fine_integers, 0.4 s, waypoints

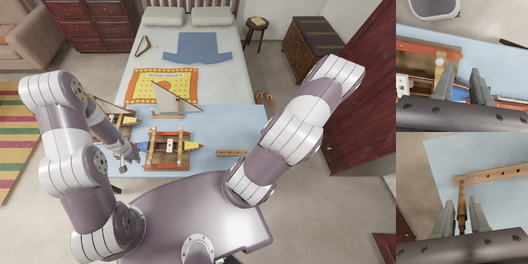R 244 -499 193, 0 0 -100, 30 95 0, 28. L 359 190 159, 0 0 -100, 30 95 0, 30. Base. Head -18 60. Camera 5 -22 907, 47 -15 -87, -31 -95 0
24365,-49857,19319,4747,31054,63,2760,35947,18977,15861,4776,31042,20,3000,0,0,0,-3149,10465

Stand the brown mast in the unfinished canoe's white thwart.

24398,-49920,20285,4741,31047,44,0,35954,18980,15850,4791,31031,9,3000,-1,-3,1,-3146,10465
